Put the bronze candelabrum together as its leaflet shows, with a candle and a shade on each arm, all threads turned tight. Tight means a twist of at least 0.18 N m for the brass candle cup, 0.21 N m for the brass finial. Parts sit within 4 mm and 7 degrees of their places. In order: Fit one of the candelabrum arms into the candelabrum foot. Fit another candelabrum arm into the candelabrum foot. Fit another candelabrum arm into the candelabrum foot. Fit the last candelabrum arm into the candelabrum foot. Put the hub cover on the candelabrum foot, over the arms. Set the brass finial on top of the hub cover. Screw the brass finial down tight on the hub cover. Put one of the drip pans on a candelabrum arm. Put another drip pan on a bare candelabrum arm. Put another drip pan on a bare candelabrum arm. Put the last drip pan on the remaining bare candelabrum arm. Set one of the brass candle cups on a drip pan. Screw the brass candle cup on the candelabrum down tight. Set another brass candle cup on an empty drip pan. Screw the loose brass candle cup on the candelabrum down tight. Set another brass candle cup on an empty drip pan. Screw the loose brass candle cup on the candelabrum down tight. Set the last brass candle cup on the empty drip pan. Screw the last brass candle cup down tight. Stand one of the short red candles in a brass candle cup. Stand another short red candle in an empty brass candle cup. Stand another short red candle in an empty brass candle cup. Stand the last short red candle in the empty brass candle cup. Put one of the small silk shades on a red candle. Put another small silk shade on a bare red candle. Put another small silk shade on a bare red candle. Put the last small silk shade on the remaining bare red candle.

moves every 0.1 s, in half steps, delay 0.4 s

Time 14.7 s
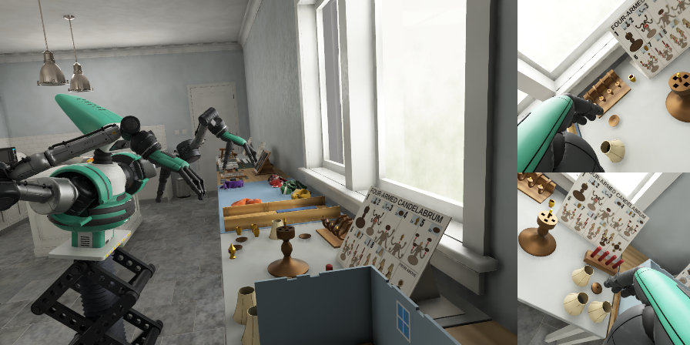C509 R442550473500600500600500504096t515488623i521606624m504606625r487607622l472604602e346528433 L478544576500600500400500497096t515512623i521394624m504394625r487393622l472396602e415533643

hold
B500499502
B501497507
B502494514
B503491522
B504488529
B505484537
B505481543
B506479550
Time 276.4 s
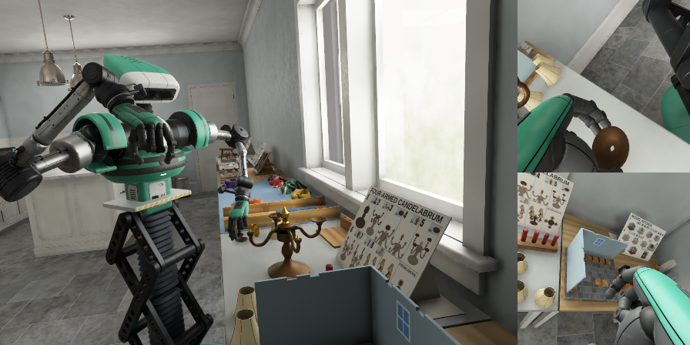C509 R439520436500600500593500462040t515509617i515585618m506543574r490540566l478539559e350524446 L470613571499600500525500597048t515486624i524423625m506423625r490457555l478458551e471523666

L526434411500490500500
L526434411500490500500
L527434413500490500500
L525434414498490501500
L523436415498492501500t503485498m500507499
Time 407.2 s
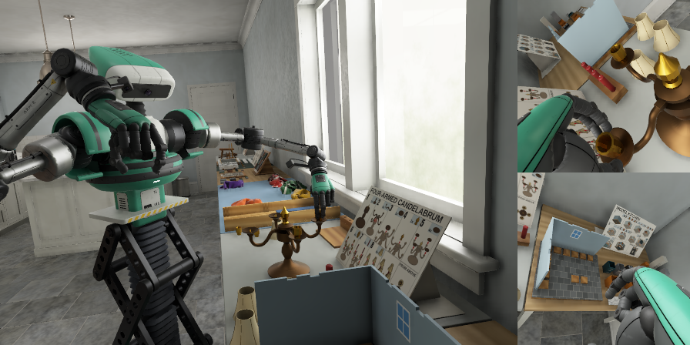C509 R443520402500600500593500462040t515509617i515585618m506543574r490540566l478539559e354524412 L547587533500600500503500600036t517479624i524428625m506427625r490460562l479461557e491522614

L497498499497428499500t500491500
L499498498500450500500t501493498i499502499m500503498r499499499l500500499
L500498500500472500500t502484495i498506498m500507496r500500497l500500498
L500498500500488500500t504474490i498511496m499512494r500500497l501500497
L501498502t504474490i498512496r500500497
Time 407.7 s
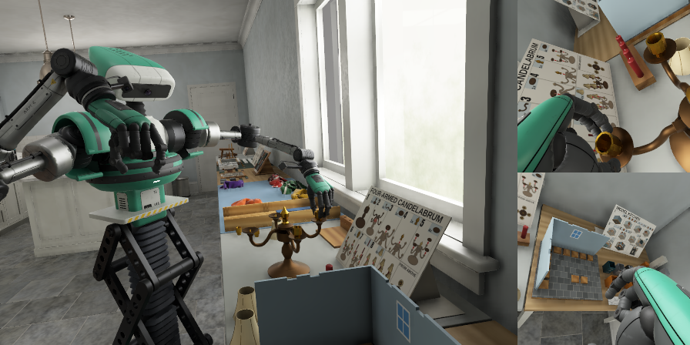C509 R443520402500600500593500462040t515509617i515585618m506543574r490540566l478539559e354524412 L546587533500600500449500586024t515472625i524433626m506433626r491460566l479461559e487519621

Lt505472489i498515495m499515494r500500497l501499497
L503498501500506500500r500500497
L503498501501532502500r500500497l500500498
L503498501501558502500r500500497l500500498
L501498502500576500500e514502481
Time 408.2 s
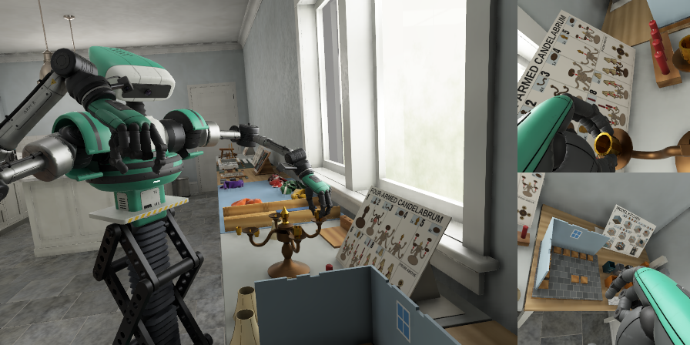C509 R443520402500600500593500462040t515509617i515585618m506543574r490540566l478539559e354524412 L546587533500600500434500575020t514469623i524435625m505434625r490460563l479461556e487519622

L501498502499582498500t501473490m501511496r500499498l500499498
L500498500499586498500t497473489i497516495m501511496
L496500498500586500500t493474489i498518494
L492498498500566500500t488474489i498520494m501509496r499499499l500499499
L491498501501534502500t491477491i499518495m501506497
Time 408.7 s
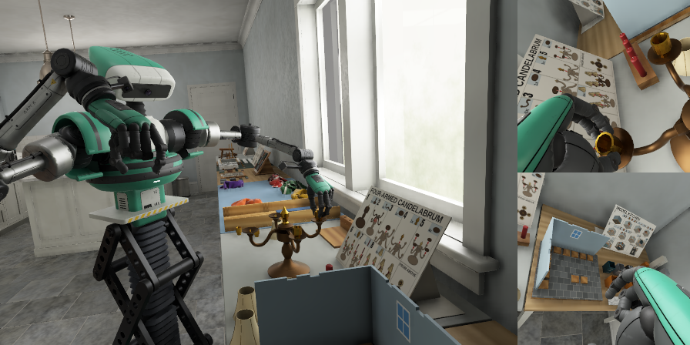C509 R443520402500600500593500462040t515509617i515585618m506543574r490540566l478539559e354524412 L547587534500600501471499596019t522469624i524433625m505437624r491460558l479460553e489520618

L489500502501510502500t495490497i499509498m501502499
L488500500501498502500t503500500i499500500m500499501r501501501l500501501
L488500500501496502500t502501500i499500500m500497501
Lt501501499i499499499m500496500
Lt501501500i500498500m500496500
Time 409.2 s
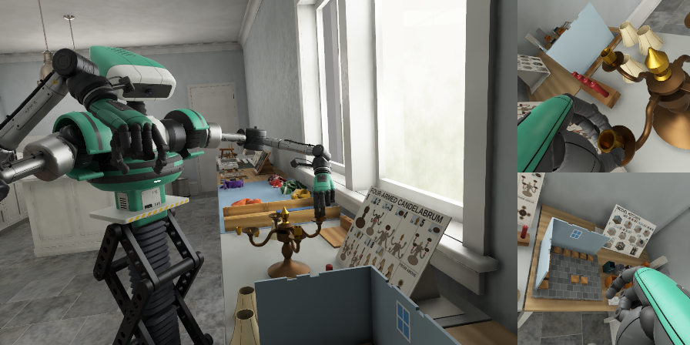C509 R444520402500600500593500462040t515509617i515585618m506543574r490540566l478539559e354524412 L548587533500600500521500598017t526468623i524431626m505441624r490459557l478459551e494523610

L495500503502500499500t501503500i500496500m500497500
Lt494507501i500496500m501492500r500501502l500500502
Lt491507501i501498500m501490500r499499505l501502503
L500500500t490503501i501503500m502493500r499499505l501501505
Lt493505500i501498500m501495500r499500503
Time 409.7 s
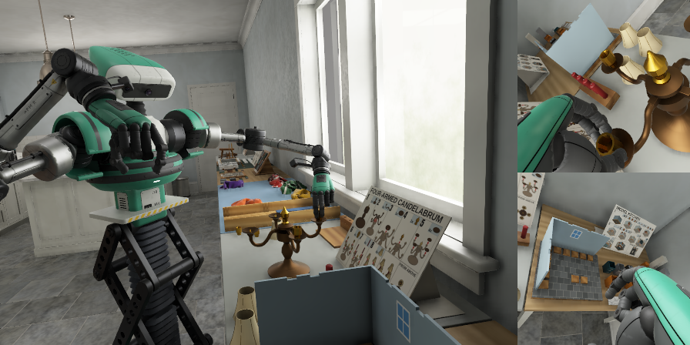C509 R443520402500600500593500462040t515509617i515585618m506543574r490540566l478539559e354524412 L547587533500600500519500598023t528471623i523429626m504436625r491460558l478460552e493523611

L501498497i500498500r500500502l500500503
Lt498504500r500500502
Lm500500501r500500502l500500502
L500490500t499501500r500500502
L500476500
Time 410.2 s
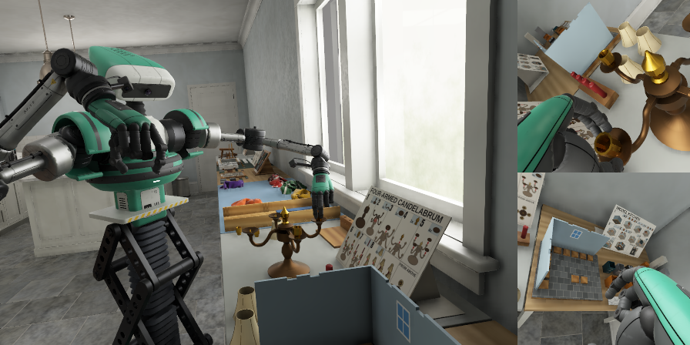C509 R443520402500600500593500462040t515509617i515585618m506543574r490540566l478539559e354524412 L547587533500600500519500598038t517479624i524426626m506425625r490460563l479461557e493523611

L500464500
L500458500
L500456500
L500456500
L500464500e499482506
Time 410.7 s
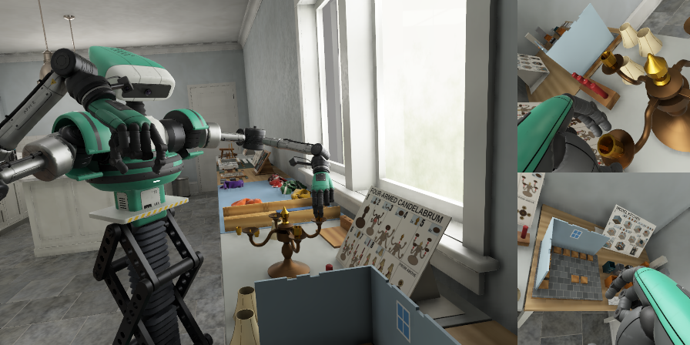C509 R443520402500600500593500462040t515509617i515585618m506543574r490540566l478539559e354524412 L547584533500600500519500598042t516482624i524425626m506424626r490460566l479461560e493522611

L498476501
L500488500
hold
L500498500
hold
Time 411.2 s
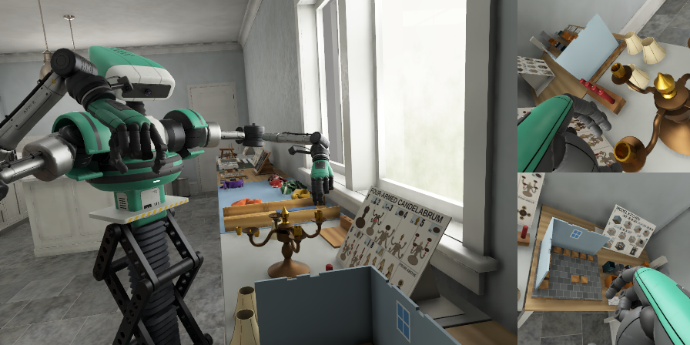C509 R443520402500600500593500462040t515509617i515585618m506543574r490540566l478539559e354524412 L547574533500600500519500598042t515482624i523425626m506424626r490460566l479461560e493518612

hold
B500500504
B499499515
L500500500 B499499529
B498498543
B497498555
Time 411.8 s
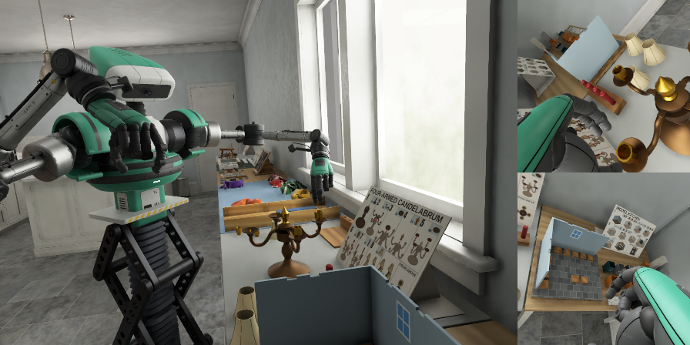C509 R443520402500600500593500463040t515509617i515585618m506543574r490540566l478539559e354524412 L546573534500600500519500598042t515482624i523425626m506424626r490460566l479461560e493518613

B497497565
B497497572
B496496576
B496497578
B497497577
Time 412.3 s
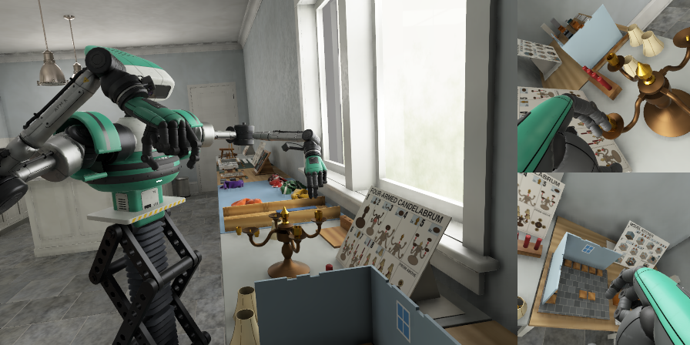C509 R462520412500600500598500478040t515509617i515585618m506543574r490540566l478539559e373524407 L543573558500600500503500600042t515482624i523425626m506424626r490460566l479461560e477518627

B497497574
B496497568
B497497559
B498498548
B498498536
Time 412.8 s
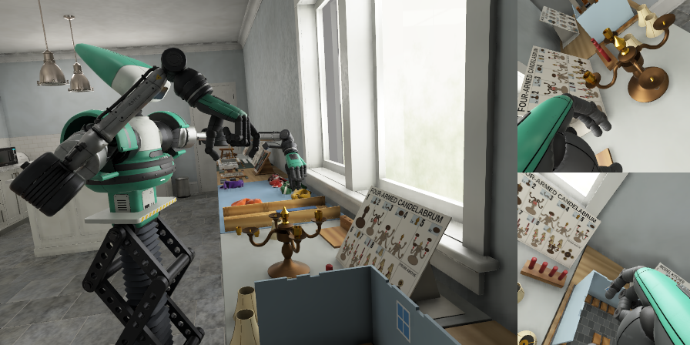C509 R490520433500600500600500506040t515509617i515585618m506543574r490540566l478539559e405524404 L528573596500600500475500597042t515482624i524425626m506424626r490460566l479461560e446518645

B499499522
hold
hold
hold
hold
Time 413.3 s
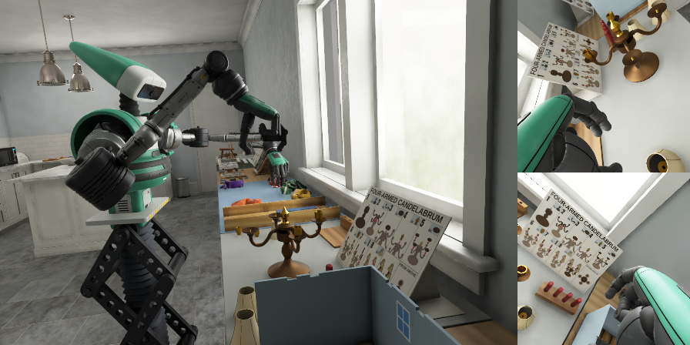C509 R503520449500600500598500522040t515509617i515585618m506543574r490540566l478539559e424524407 L514573616500600500460500592042t515482624i524425626m506424626r490460566l479461560e425518651

hold
L488516503500496500500
L476536504500490500500
L462560508500484500500
L452574510500478500500
L441588512500474500500
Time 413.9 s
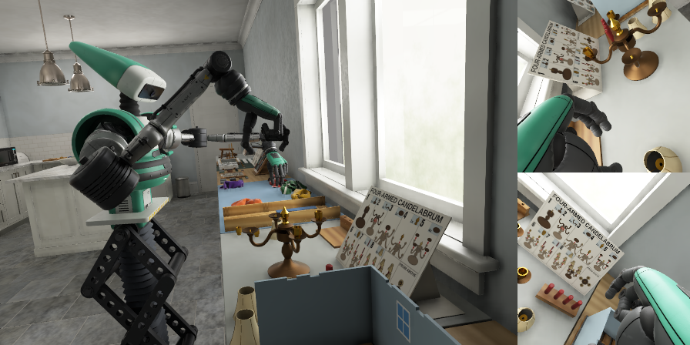C509 R503520449500600500598500522040t515509617i515585618m506543574r490540566l478539559e424524407 L514573616500600500460500592042t515482624i523425626m506424626r490460566l479461560e425518651

L438594512500474500500
L438594512499474498500
L441590512499474498500
L450580511500476500500
L458566509500478500500
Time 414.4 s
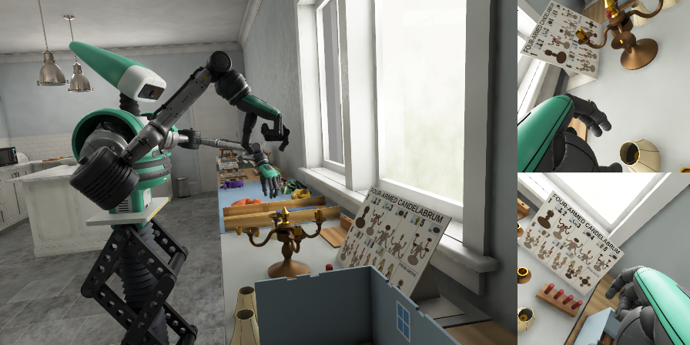C509 R503520449500600500598500522040t515509617i515585618m506543574r490540566l478539559e424524407 L503591618500600500444499583042t515482624i523425626m506424626r490460566l479461560e412519655

L472552504500486500500
L481546503
L492538503
L497532502
L500518500
